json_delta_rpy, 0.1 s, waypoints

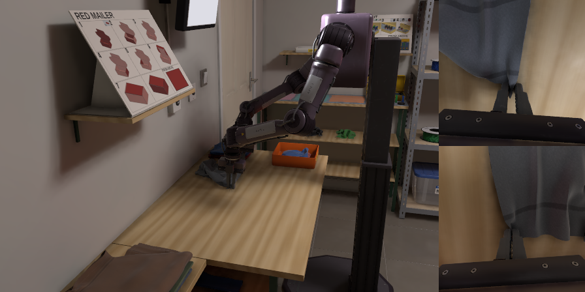R 500 -102 793, 8 1 -100, 99 15 8, 2. L 473 163 794, 5 -1 -100, -100 -1 -5, 11. Base. Camera 2 1700 1512, 30 -90 -32, -95 -31 -2

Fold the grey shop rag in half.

{"right": {"position": {"x": 0.0, "y": 0.4, "z": -2.0}, "rotation": {"roll": -0.1, "pitch": 0.1, "yaw": -0.1}, "grip": 0.01}, "left": {"position": {"x": 3.8, "y": 1.3, "z": -2.0}, "rotation": {"roll": 0.4, "pitch": -0.4, "yaw": 0.0}, "grip": 0.08}, "base": {"forward": -0.5, "left": -0.3, "turn_left": 0.0}}
